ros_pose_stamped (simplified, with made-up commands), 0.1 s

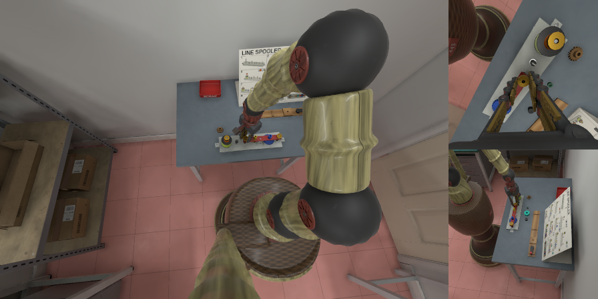R 412 60 75, 0 0 -100, 79 62 0, 25. Camera 30 189 904, 36 -2 -93, -4 -100 0
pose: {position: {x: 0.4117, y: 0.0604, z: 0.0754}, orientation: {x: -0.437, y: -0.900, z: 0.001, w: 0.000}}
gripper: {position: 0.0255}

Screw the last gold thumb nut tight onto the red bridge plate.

pose: {position: {x: 0.4126, y: 0.0613, z: 0.0739}, orientation: {x: -0.648, y: -0.762, z: -0.004, w: -0.002}}
gripper: {position: 0.0161}
